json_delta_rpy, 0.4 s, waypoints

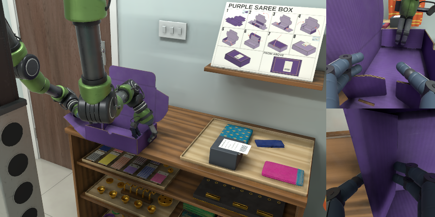R 476 -163 36, 14 5 -99, -2 100 5, 37, tips 0 -26 144, 12 30 146, -12 27 145. L 491 62 79, 32 -92 -21, -94 -29 -16, 57, tips 0 36 145, 12 -37 146, -12 -40 146. Base. Camera -563 -772 715, 82 41 -41, 46 -89 3

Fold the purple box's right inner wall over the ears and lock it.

{"right": {"position": {"x": 1.0, "y": -6.2, "z": -8.0}, "rotation": {"roll": -2.1, "pitch": 0.2, "yaw": -0.1}, "grip": 0.23, "thumb": {"thumb_x": 0.0, "thumb_y": 2.0, "thumb_z": 0.6}, "index": {"index_x": 0.0, "index_y": -5.0, "index_z": 0.4}, "middle": {"middle_x": 0.0, "middle_y": -5.1, "middle_z": 0.2}}, "left": {"position": {"x": -3.1, "y": -0.4, "z": -4.2}, "rotation": {"roll": -0.3, "pitch": 0.6, "yaw": -0.1}, "thumb": {"thumb_x": 0.0, "thumb_y": 2.1, "thumb_z": 0.1}, "index": {"index_x": 0.0, "index_y": 1.2, "index_z": -0.3}, "middle": {"middle_x": 0.0, "middle_y": 2.0, "middle_z": 0.7}}, "base": {"forward": 0.0, "left": 0.3, "turn_left": 0.0}}
